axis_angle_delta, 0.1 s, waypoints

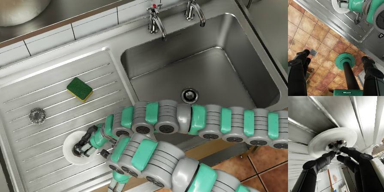R 915 253 292, 50 45 -74, -39 88 28, 7, tips 0 -10 145, 12 19 147, -12 9 146. L 681 287 496, 0 0 -100, 0 -100 0, 126, tips 0 75 145, 12 -74 147, -12 -74 147. Camera 468 526 1873, 22 -33 -92, -82 -57 1

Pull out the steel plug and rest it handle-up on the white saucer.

right position: 0.0 0.0 0.4; gripper: 2.4; thumb: 0.0 -1.3 0.0; index: 0.0 1.0 0.0; middle: 0.0 1.3 0.1
left position: 0.0 0.0 0.0
